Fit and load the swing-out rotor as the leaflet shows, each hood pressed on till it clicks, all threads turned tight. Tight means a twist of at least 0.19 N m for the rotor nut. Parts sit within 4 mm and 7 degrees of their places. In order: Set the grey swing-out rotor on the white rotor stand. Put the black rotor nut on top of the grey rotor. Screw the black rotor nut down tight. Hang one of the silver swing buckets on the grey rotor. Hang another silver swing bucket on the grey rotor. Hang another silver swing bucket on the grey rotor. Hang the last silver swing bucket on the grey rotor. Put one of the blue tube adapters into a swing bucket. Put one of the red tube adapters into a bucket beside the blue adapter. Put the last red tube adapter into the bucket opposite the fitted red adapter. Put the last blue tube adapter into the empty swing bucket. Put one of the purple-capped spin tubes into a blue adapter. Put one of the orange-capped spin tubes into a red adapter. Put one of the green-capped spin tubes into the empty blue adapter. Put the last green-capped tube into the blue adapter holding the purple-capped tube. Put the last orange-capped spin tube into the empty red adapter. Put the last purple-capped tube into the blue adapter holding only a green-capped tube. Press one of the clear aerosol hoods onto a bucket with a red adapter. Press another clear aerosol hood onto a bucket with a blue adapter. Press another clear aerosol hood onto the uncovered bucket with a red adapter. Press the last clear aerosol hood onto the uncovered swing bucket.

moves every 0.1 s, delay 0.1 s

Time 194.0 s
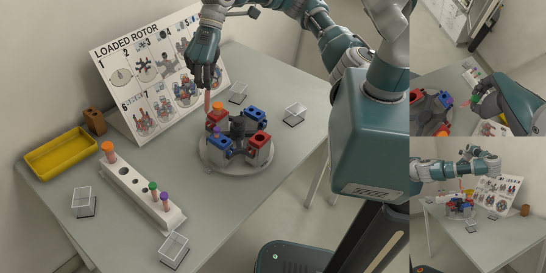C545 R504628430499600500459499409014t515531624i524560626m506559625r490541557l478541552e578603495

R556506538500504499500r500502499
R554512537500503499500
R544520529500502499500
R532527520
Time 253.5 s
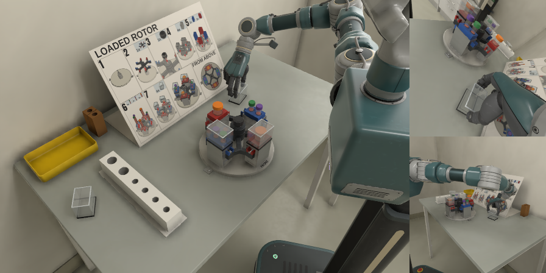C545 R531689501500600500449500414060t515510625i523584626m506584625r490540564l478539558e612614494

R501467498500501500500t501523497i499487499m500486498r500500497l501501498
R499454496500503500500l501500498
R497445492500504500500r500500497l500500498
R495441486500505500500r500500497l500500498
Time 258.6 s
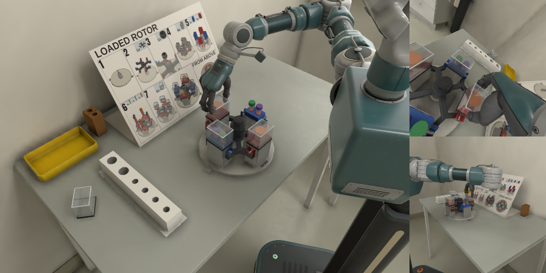C545 R509666450500600499430500429058t515509624i524582625m506582625r490543556l478542551e601614496

R501494498
hold
hold
R500499498
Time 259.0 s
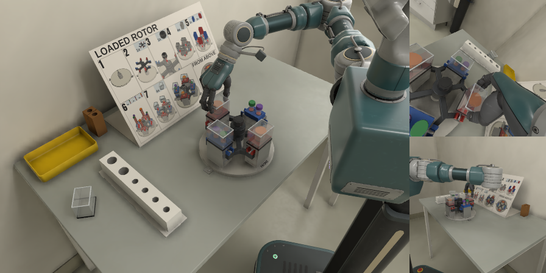C545 R509665450500600500430500429058t515509624i524582625m506582625r490543556l478542551e602613496

R500502498t503537492i499483498m500482496
Rt501513499i500494500m500494499
R501499499t500499500i500501500m500501500
Rt500499500i500501500
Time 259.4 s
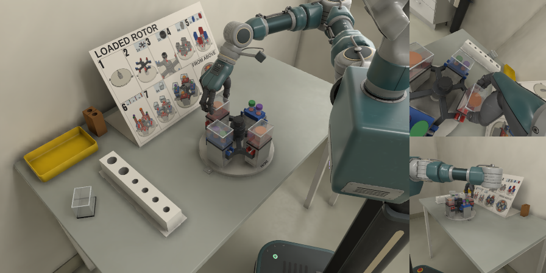C545 R509666450500600500430500429059t515509624i524583626m506583625r490543556l478542551e602613496

Rt500499500i500502500m500502500
Rt500499500i500502500m500502500
Rt500495500i500505500m500505500r500499501l500499501
Rt500492500i500509500m500509500r500499502l501497503
Rt500495500i500506500m500506500r500498506l501497504
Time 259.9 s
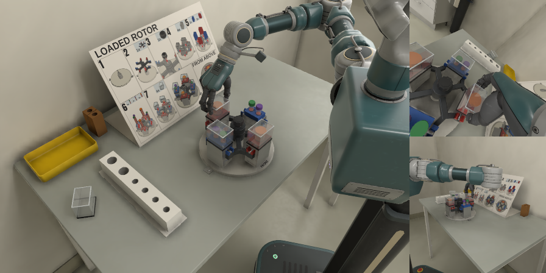C545 R509666450500600500430500429068t515504624i524587626m506587625r490542556l478542551e602613496

Rt500499500i500502500m500502500r500499504l501499505
Rt500502500r501498504l500500504
Rr500498503
R501497499i500499500r500499503l500500502
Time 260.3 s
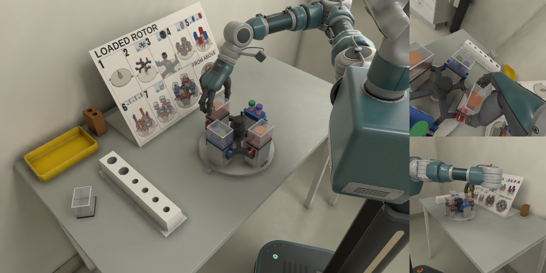C545 R509666450500600500430500429075t515501624i524592626m506591625r490540562l478540557e602613496

R501490499t500501500
R499482498t500503500i500498500m500497500r500501503l501499502
R493476493501501500500t500505500i500496500m500495500
R484473486500502500500i500496500
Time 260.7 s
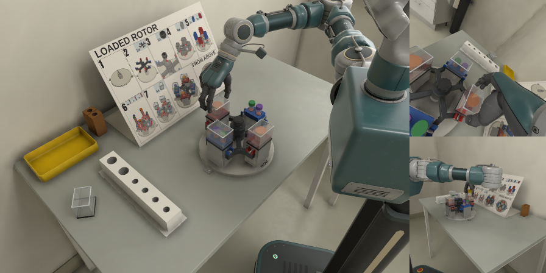C545 R509661450500600500430500429072t515503624i524590626m506590625r490540565l479539559e600613496

R470478476500504500500t500505500i500498500
R457485467500507500500t501517499i499492500m500492499r500501498l500501498e445502499
R449492460500508500500t500504500i500498500m500498500r500501500l500501500e436501494
R447496459500509500500t500497500i500501500m500501500l500500501
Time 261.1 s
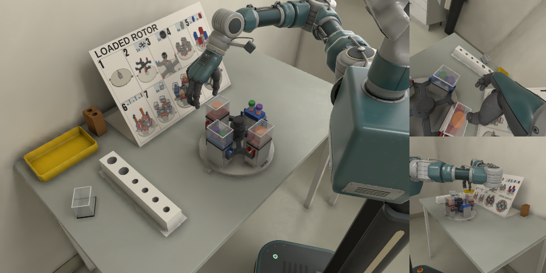C545 R494652439500600500425500434054t516515624i524584626m506583625r490540565l479539558e578614495

R448499459500510501500r500500501
R448500459501511501500i500502500
R448501459501512501500m500501500
R448503459500512501500e443498468
